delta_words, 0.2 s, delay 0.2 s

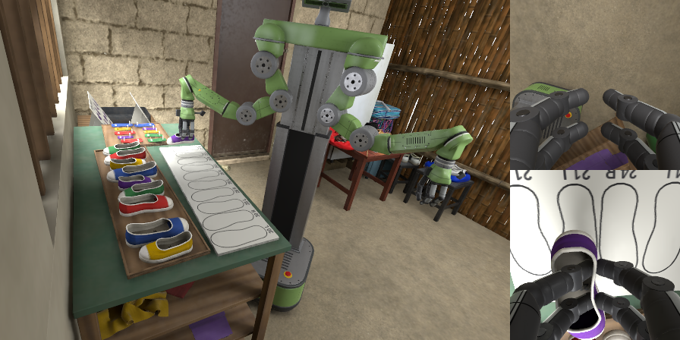R -278 520 1322, 0 99 -11, 47 -10 -87, 0, tips 19 -6 145, 18 7 146, -18 6 146, -18 -6 146. L 728 490 905, 0 100 0, -10 0 -99, 12, tips 18 15 147, 18 -14 147, -18 -14 147, -18 14 147. Base. Camera 1420, 6 44 89, 99 -13 0

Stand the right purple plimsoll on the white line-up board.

R right 2 down 2 away 84 tipaway 1 open 1t500524485i500464475m500466476r500535475 L right 0 tipaway 0 open 1i500500500m500500500r500500500 B500500500
